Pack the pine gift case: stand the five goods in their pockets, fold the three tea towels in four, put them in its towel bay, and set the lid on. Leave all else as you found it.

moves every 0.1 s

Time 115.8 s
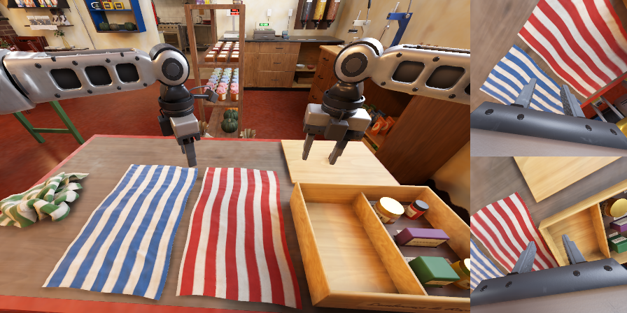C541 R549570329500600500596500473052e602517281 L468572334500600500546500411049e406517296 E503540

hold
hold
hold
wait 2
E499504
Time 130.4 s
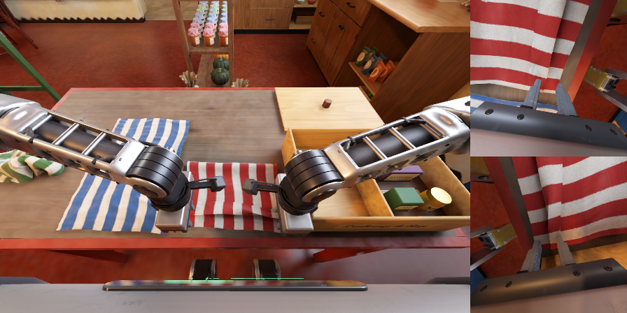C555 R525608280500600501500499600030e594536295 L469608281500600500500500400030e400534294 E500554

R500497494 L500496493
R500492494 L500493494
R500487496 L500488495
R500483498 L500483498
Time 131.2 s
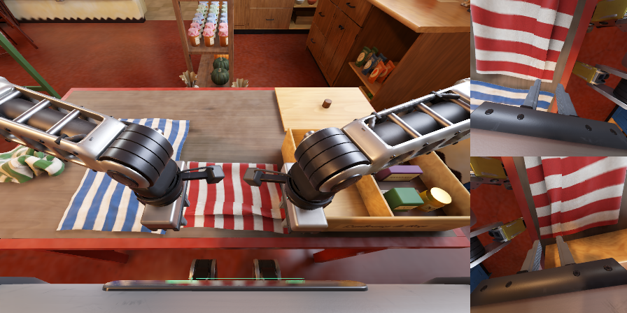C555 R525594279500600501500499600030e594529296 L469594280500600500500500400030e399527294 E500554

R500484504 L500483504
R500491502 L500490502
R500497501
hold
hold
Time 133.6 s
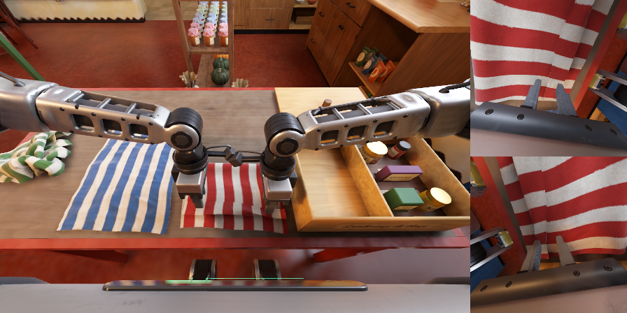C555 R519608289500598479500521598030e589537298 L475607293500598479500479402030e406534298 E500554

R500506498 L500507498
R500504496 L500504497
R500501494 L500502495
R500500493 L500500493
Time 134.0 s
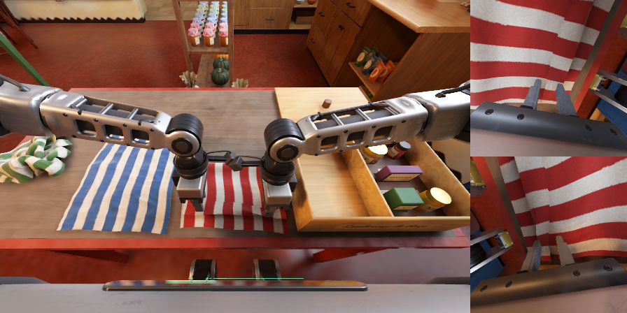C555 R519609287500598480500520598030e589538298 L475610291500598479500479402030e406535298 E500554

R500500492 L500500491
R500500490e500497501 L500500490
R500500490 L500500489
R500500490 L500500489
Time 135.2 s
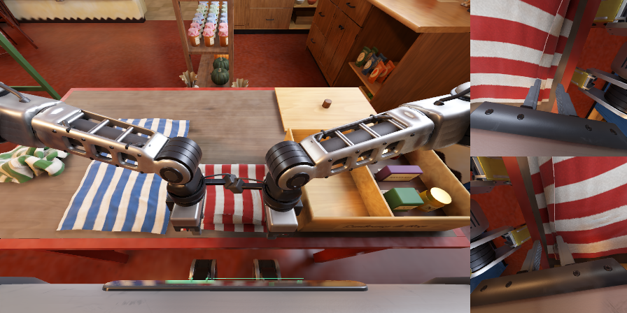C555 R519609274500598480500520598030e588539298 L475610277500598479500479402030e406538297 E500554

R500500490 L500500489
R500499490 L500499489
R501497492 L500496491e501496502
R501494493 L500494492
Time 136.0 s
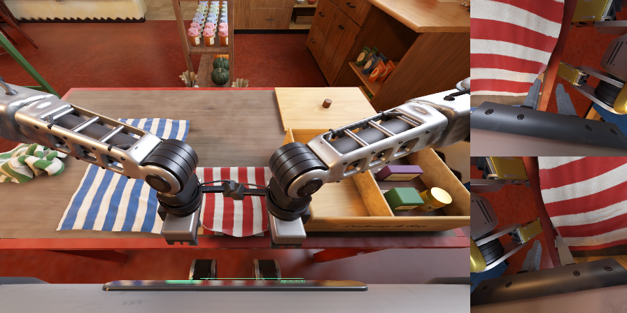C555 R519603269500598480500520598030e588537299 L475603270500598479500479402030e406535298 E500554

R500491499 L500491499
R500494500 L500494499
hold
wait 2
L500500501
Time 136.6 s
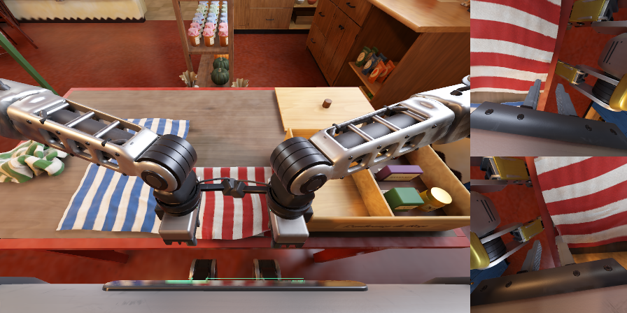C555 R519601269500598480500520598030e588536299 L475601270500598479500479402030e406533298 E500554

R500500501 L500500502 B499500500
R500500503 L500500503 B497500500
R500500505 L500500505 B495500500
R500500507 L500500507 B493500500
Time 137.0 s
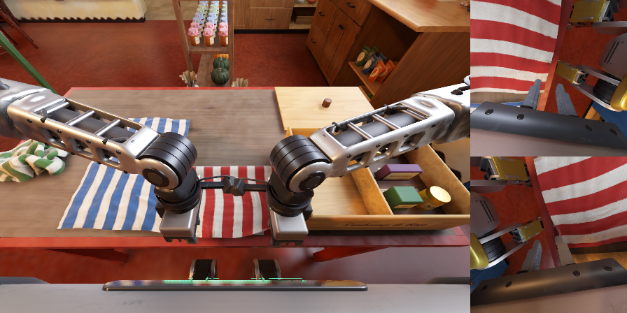C555 R519601270500598480500520598030e588536299 L475601271500598479500479402030e406533298 E500554

R500500509 L500500509 B491500500
R499500510 L500500510 B489500500
R499499512 L500500511 B488500500
R500499513 L500500513 B487500500
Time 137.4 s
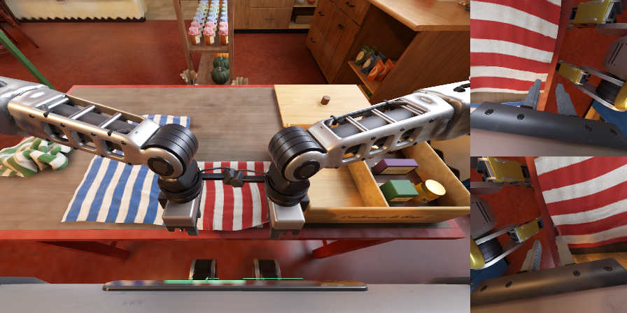C555 R519601274500598479500521598030e589535298 L475601275500598479500479402030e405532297 E500554

R500500514 L500500514 B486500500
R500500515 L500500515 B485500500
R500500515 L500500515 B485500500
R500500515 L500500516 B484500500
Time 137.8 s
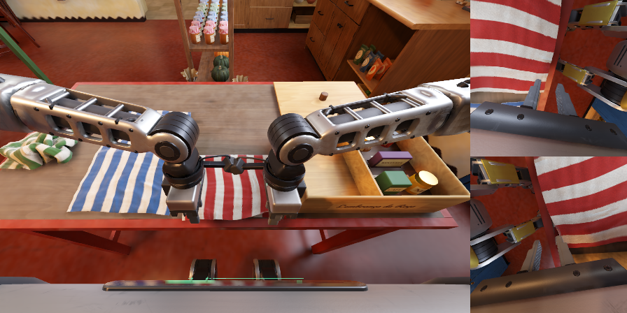C555 R519600281500598480500520598030e590534298 L475601282500598479500479402030e405532297 E500554

R500500516e502496500 L500500516 B484500500
R500500516e500494501 L500500515 B484500500
R500501515 L500500514 B485500500
R500501513 L500500514 B486500500
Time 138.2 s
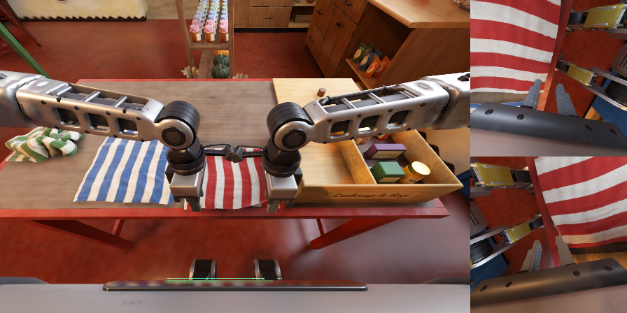C555 R519601288500598479500521598030e589533298 L475601289500598479500479402030e405531297 E500554

R500500513 L500500513 B487500500
R500500512 L500500512 B489500500
R500500510 L500500510 B490500500
R500500508 L500500509 B491500500
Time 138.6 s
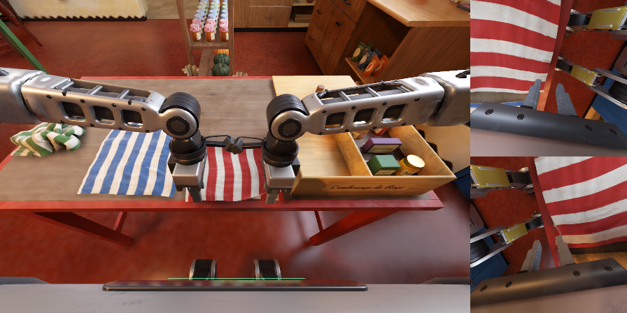C555 R519601293500598480500520598030e589532298 L475601294500598479500479402030e405531297 E500554

R500500506 L500500507 B493500500
R500500505 L500500505 B495500500
hold
R500500501
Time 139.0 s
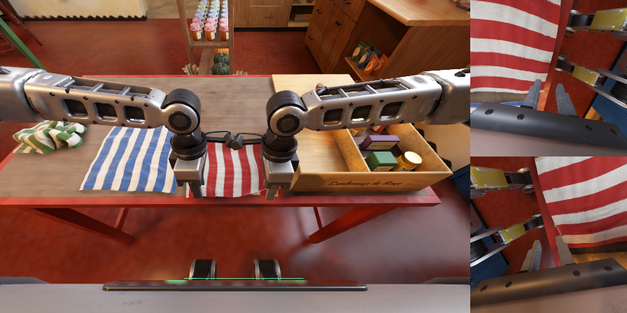C555 R519601295500598480500520598030e589532299 L475601296500598479500479402030e405531298 E500554

hold
hold
hold
R499500500500501500500 L500500502500501500500
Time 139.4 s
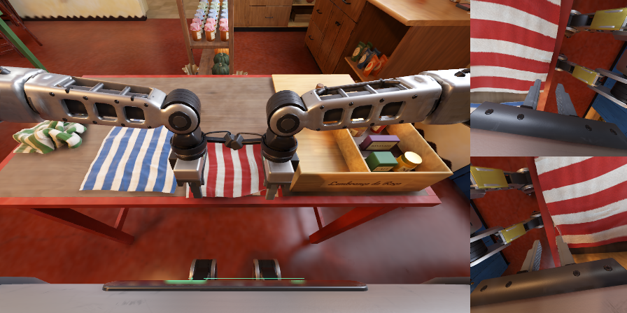C555 R519601295500598480500520598030e589532299 L475601296500598479500479402030e405531298 E500554

R498500500501502500500 L499500504501503500500
R497499500501504500500 L498499507501505499500
R496498500502507499500 L497498510502506499500
R495498501502509499500 L496498514502508499500
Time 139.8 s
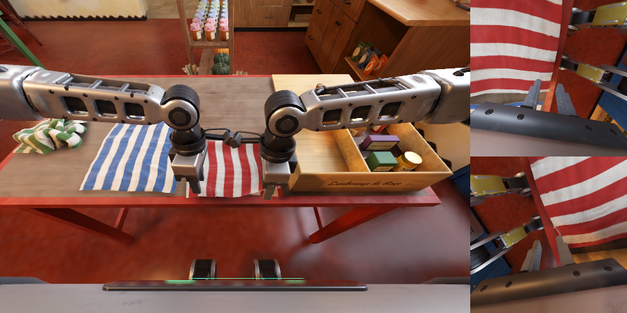C555 R517600295500598482508518598030e588532299 L474600300499598481492481402030e405531298 E500554

R494498501503510499503 L496499516503511499503
R493498501504512499500 L495498518503513499500
R492497500504513499500 L495497521504513499500
R492497501503513499500 L495498522504514498500
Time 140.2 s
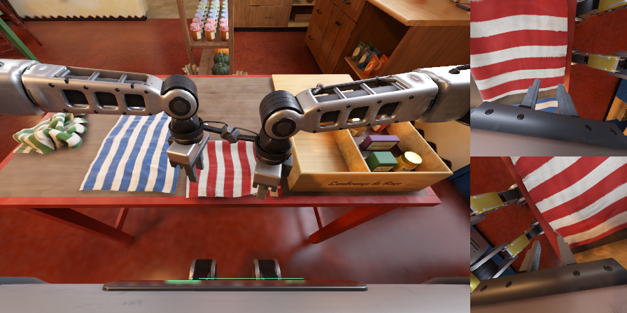C555 R514599296498599487526513596033e586532300 L472599308498599486473486405033e405530298 E500554

R492498501504513499500 L495498522504514498500
R492498501504514498500 L495497521504514499500
R492497501504514498500 L495497521504514499500
R491497501504514499500 L495498522504514498500
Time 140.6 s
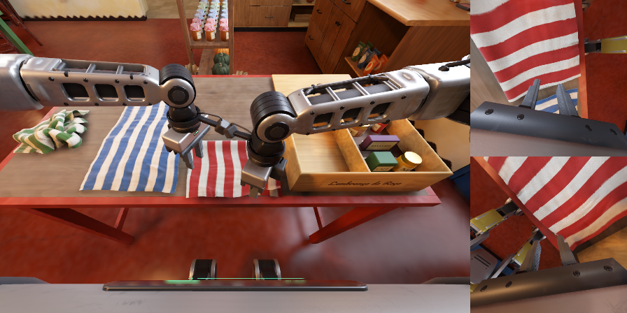C555 R511598296499600494546506589033e583531302 L469598318498600492453492412033e405529298 E500554

R491497501504513499503 L495498522504515498503
R490498501503513499500 L496498520503515499500e499494500
R489499502503513499500e487498505 L496498519503514499500
R487499502502513499500e484496506 L496499517503514498500
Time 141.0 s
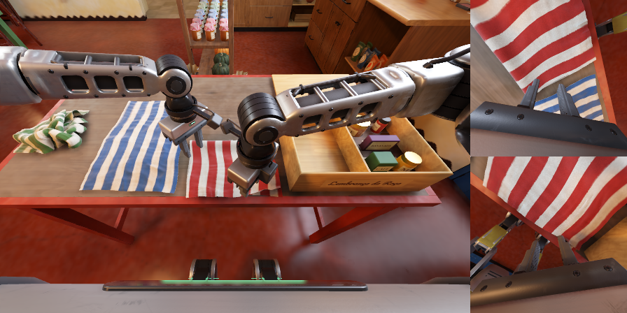C555 R506597297500600499563501578036e578531304 L468597327499600497434498425036e404527298 E500554

R485500501502513499500e482498506 L496499515503514498500
R483501501501513499500e480503505 L496500513502514499500
R481501502501513499500 L497501511502514499500
R480503502501512499500 L497503508501514498500
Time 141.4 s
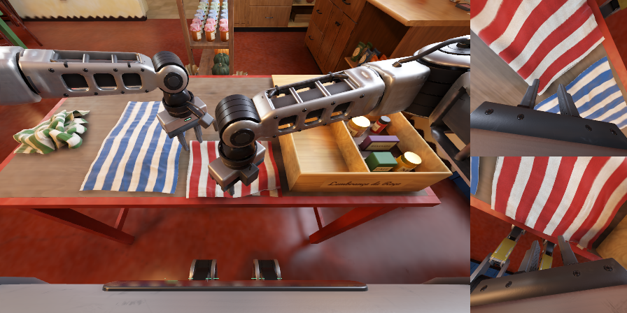C555 R498598297502600501577498564036e569532306 L466598332501600500420501440036e404527297 E500554

R480503502501512499500 L497503506501514498500
R480502502500512499500 L498503506501514499500
R480502502500512499500 L498503506501515499500
R479502502500512499500 L498503505500515499500
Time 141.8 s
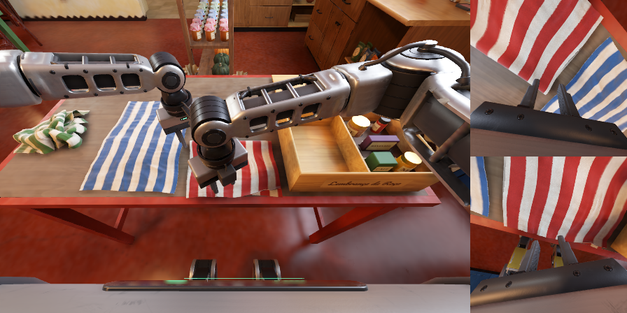C555 R489599298504600501587497549036e559534307 L465599334504600501408504460036e403529297 E500554

R479502502501512499500 L497503505500514498500
R480502502501513499500 L498503506501514498500
R480502502501513499500 L497503506501514499500
R479503502501512499500 L497503505501513499500
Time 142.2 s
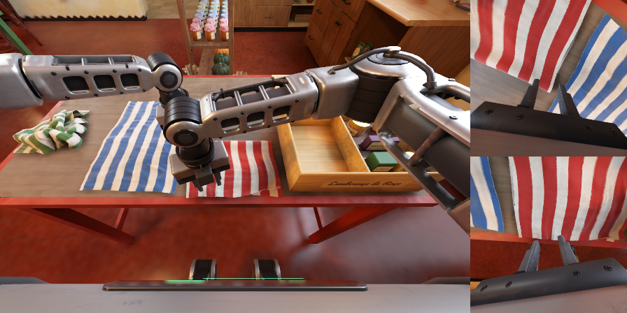C555 R480600299506600501595494531036e549535307 L464600337506600501402506480036e403530296 E500554

R479503502501512500500 L498503505501513499500
R480502502500512500500 L498502504500511499500
R480502502500512499500 L499502504500509499500
R482504502501511499500e479501496 L499503503500507499500
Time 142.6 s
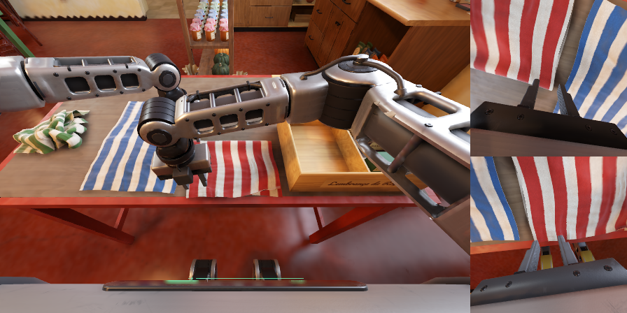C555 R471601300507600500599493513036e540537306 L463602339507600500400507496036e403531296 E500554

R484505502501509499500e482501496 L500504502500505499500
R487507503500507500500e488502497 L500506501
R490509503500506500500 L500508500e500501500
R494510504501504500500 L499510500
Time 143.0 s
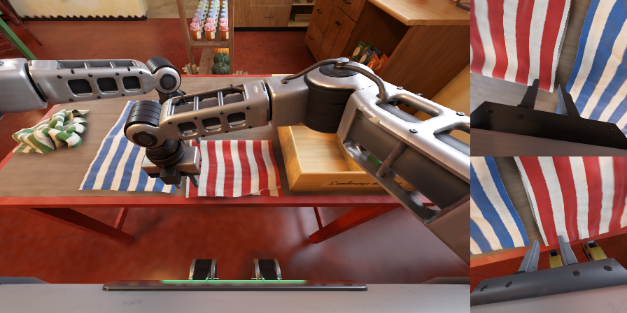C555 R466604301508600500600492502036e533537304 L463604339508600500400508499036e403531296 E500554

R496511504501502500500 L500511500
R498512504500501500500 L500512500
R499511503 L500511500
R500509502 L500509500
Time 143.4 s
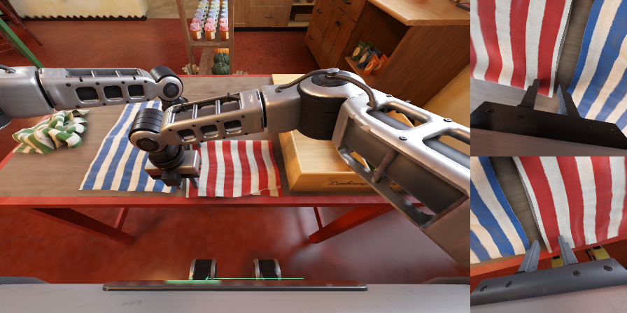C555 R465609303508600500600492501036e532540303 L463609339508600500400508499036e404533297 E500554

R500507501 L500507500
R500505501 L500505500
R500503500 L500503500
R500502500 L500502500
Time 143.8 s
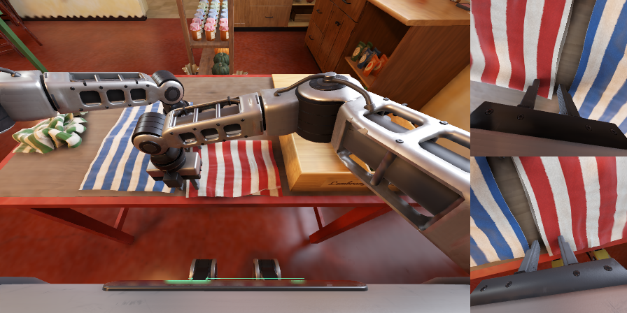C555 R465611303508600500600492501036e532541303 L463611339508600500400508499036e404535297 E500554

hold
R500501500 L500501500
hold
L500501500500501500500
hold
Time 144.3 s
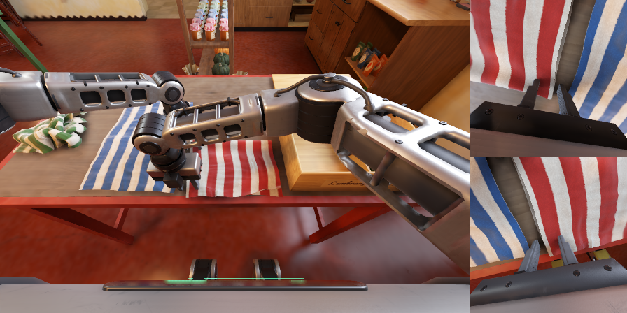C555 R465611303508600500600492501036e532542303 L463611339508600500400508500036e404535297 E500554

hold
hold
R500501500500500500495 L500502500500500500495
R501501500 L501502500
R503501500500500500494 L503502500500500500494
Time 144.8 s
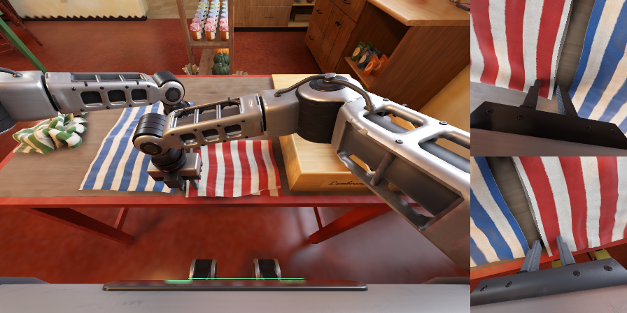C555 R466611303508600500600492501026e532542303 L463611339507600500400507500026e405535297 E500554

R504501500 L504502500
R503501501500500500493 L504502500500500499493
R503501501 L505502500
R503501500500500500495 L504502500500500499494
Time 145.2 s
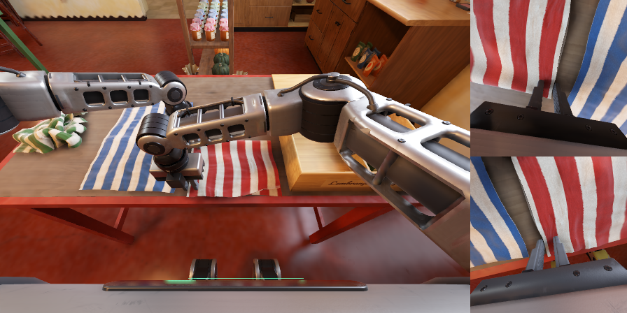C555 R467611303508600500600492501015e533542304 L464611339508600500400508500015e405535297 E500554

R503501500 L504502499
R504502500500500500495 L503502499500500500495
R506502500 L505502500
R508502500500500499497 L507503500500500500497
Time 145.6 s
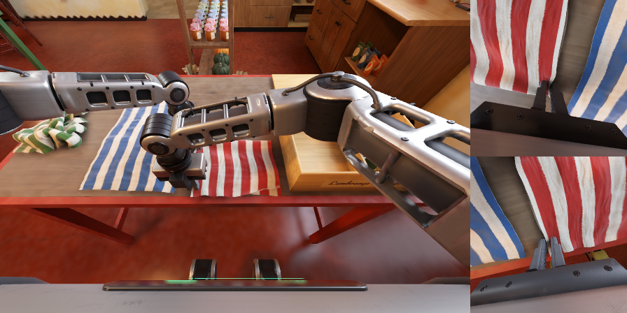C555 R468611303507600501600493501008e535542304 L466611339508600500400508500006e406535298 E500554

hold
R503503501499500500497 L502503500500500500497
hold
hold
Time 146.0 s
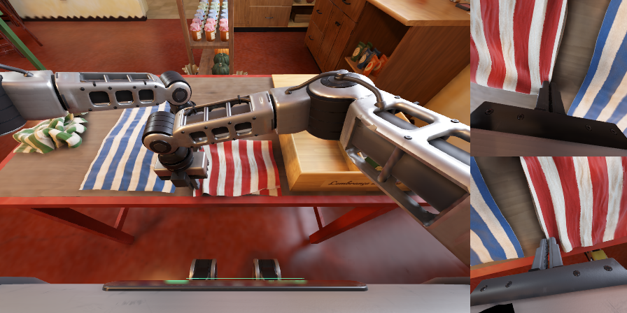C555 R469610303507600500600493501005e536541305 L467611339508600500400508500003e407535299 E500554

R501505500
R501505500500500499497
R501505500500500499504 L499503501500500500504
R501506500500500500504
hold
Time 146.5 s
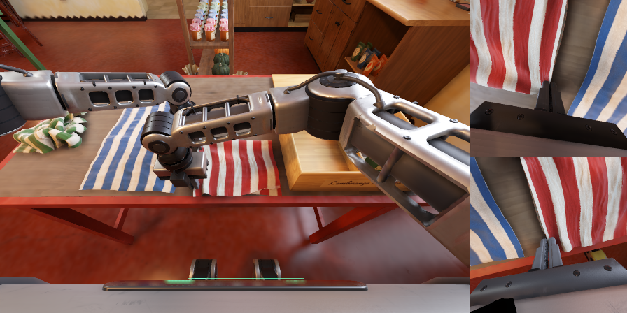C555 R469610303508600501600492501004e536541305 L467611339508600500400508500003e407535299 E500554

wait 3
R502505500 L500502501
R503503500 L500501501
R503501500 L501498501
R504498500 L503495500
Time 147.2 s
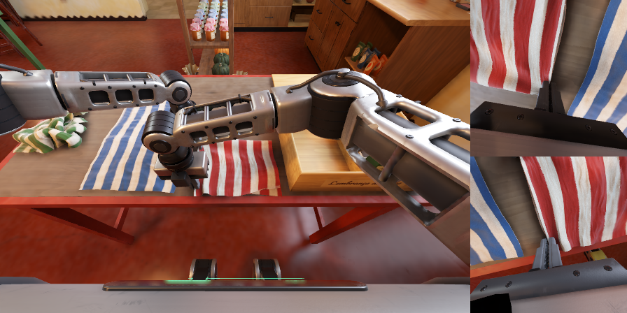C555 R470609303507600501600492501003e536541305 L468610339508600500400508500002e407535298 E500554

R505495500 L504492500
R504492500500500500504 L504490501
R504489500 L504488501500500500504
R505488500 L504489500
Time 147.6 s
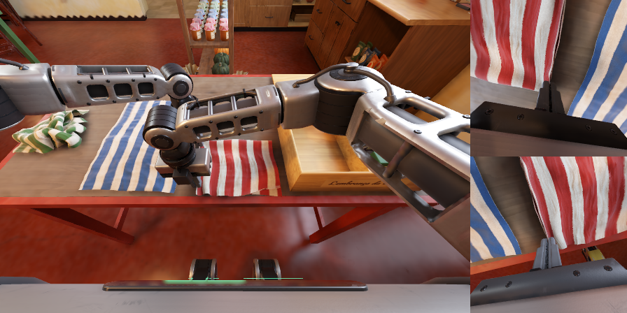C555 R471607303508600501600492501002e539539305 L469607339508600500400508500002e408533299 E500554

R504490500 L504490500
R503492500 L503492500
R502495500 L502495500
R501497500 L502497500
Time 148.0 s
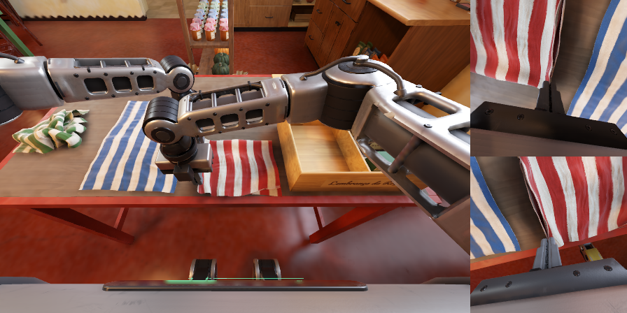C555 R473602303508600501600492501002e540537306 L471603339508600500400508500002e408532299 E500554

hold
hold
R500500500
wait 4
R500500501
hold
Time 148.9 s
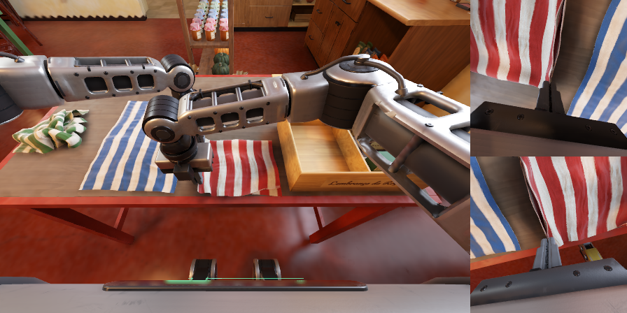C555 R473602303508600501600492501002e540537306 L471602339508600500400508500002e408532299 E500554

hold
hold
R501498500 L501498500
R503496500500500499500 L503495500e503495502
R506492500 L507492500500500499500e503492502
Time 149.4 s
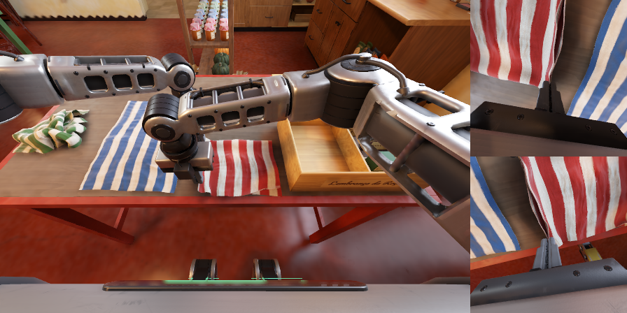C555 R474601303508600500600492501002e541537306 L471601339508600500400508500002e409531300 E500554

R508488500500500498500 L509489500500500498500e503493502
R510484500499500497500 L511486500499500498500e504496502
R512482500499501497500 L513483500499500498500
R514481500500500498500 L516482500500500498500
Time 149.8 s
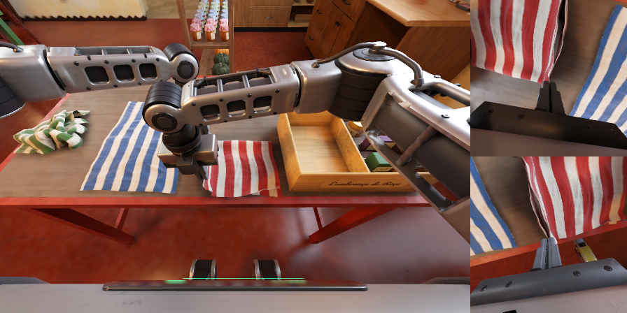C555 R478595303511599500599489501002e544533307 L476596339511599500401511500002e411529301 E500554

R516482500500500498500 L517482500500500498500
R518484501500500498500 L518483500500500498500
R519486500 L520486500
R521489500500500499500 L521488500500500499500
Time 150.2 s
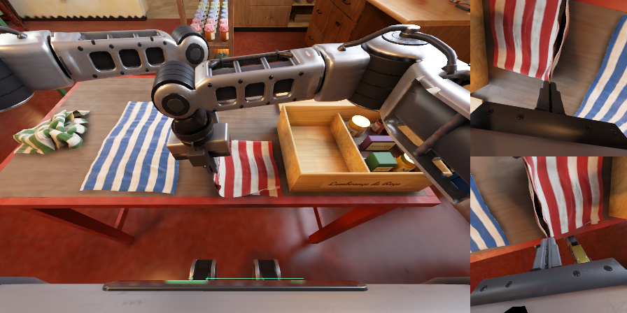C555 R486588303513599500599487501002e550529308 L484589339513599500401513500002e415527303 E500554

R523492501e521491500 L522490500e508498503
R523495501 L523494501e518495506
R522499500 L523497501
R522503500 L523501500
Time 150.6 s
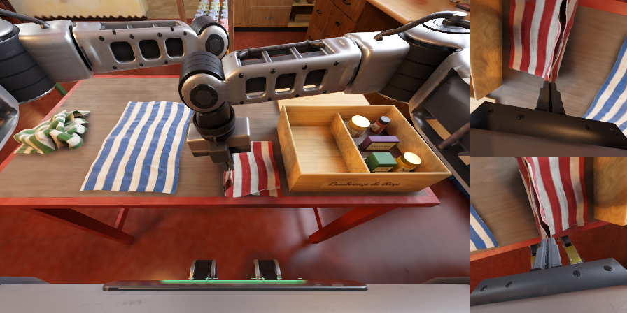C555 R495586304514599500599486501002e560527308 L494586339514599500401514500002e423525305 E500554

R522507500 L522506500
R522510500 L522508500
R521512500 L521511500
R521514501 L521513500
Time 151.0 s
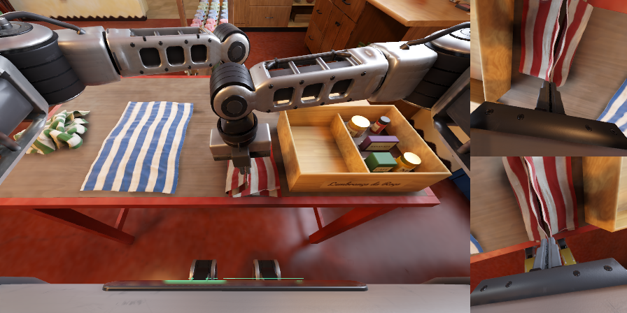C555 R505590304514599500599486501002e569529306 L504589339514599500401514500002e432528307 E500554

R521515501 L520514500
R520515500 L520515500
R519515500 L519515500
R518515501 L518516500
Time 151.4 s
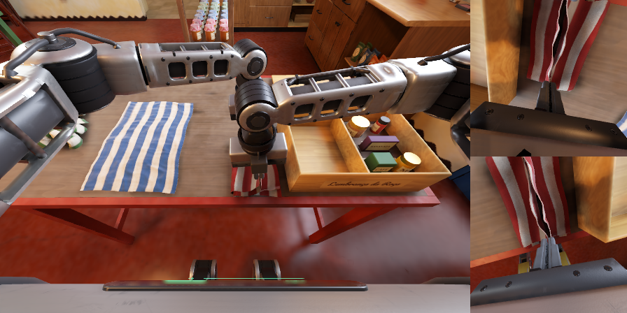C555 R513596304514599500599486501002e578532304 L512595339514599499401514500002e441532308 E500554

R517515500 L518515500e518506499
R516515500 L516515500e518505499
R514513500 L515513501
R512511500 L513513500
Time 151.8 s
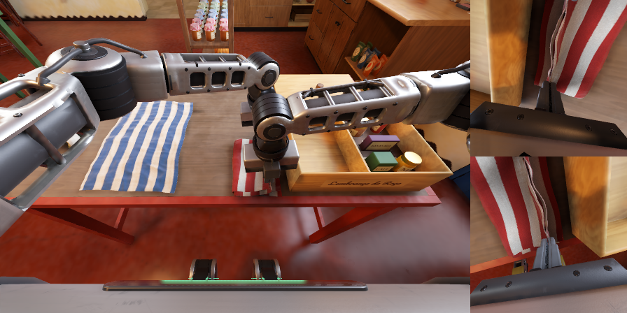C555 R521602304514599500599486501002e584534301 L520602339514599500401514500002e449534307 E500554

R512510500 L511512500
R510508500 L509510500
R508507501 L507507500
R505505500 L504505500
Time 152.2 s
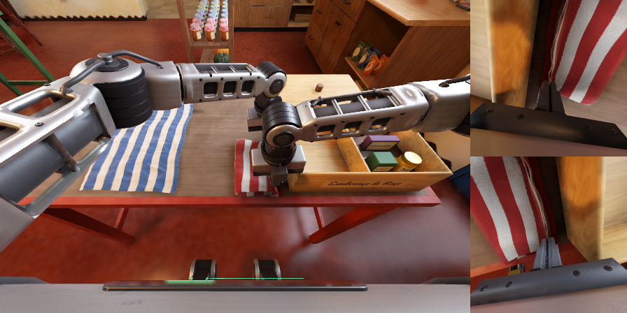C555 R525606304514599500599486501002e588536299 L524606340514599500401514500002e454537306 E500554

R503503500 L503503500
hold
hold
hold
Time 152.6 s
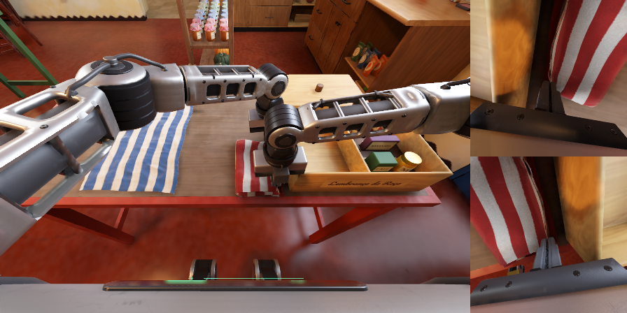C555 R526607304514599500599486501002e589536298 L525607340514599500401514500002e455538306 E500554

R501500500500500500510 L501500500500500500511
R502500500500500500518 L503500500500500500518
R503500500 L504501499
R503500500 L504500499
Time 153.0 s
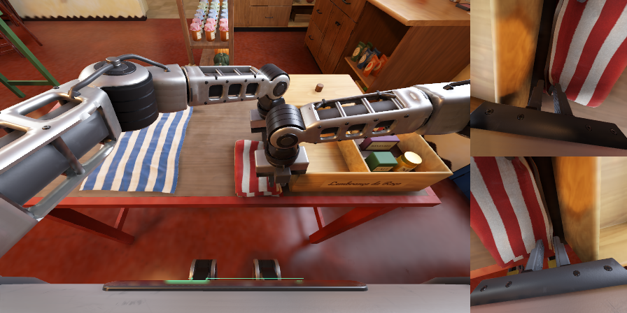C555 R527607304514599500599486501020e589536298 L526607339514599500401514500020e456538305 E500554

R503500500 L504500500
R503500500 L503500501
L502500500
R501499500
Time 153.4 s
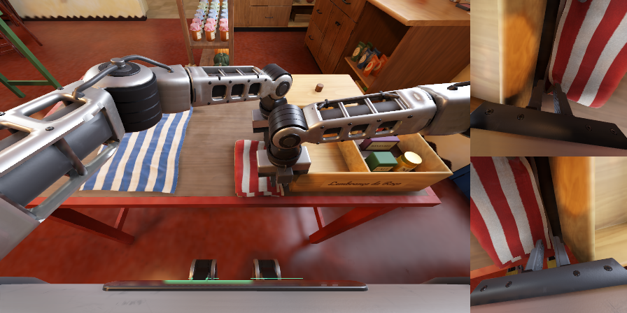C555 R528607304514599500599486501020e590536297 L527607339514599500401514500020e458538305 E500554

R500498500 L500498500
R500496500 L500495500
R499492500 L499492500
R499488500 L499489500
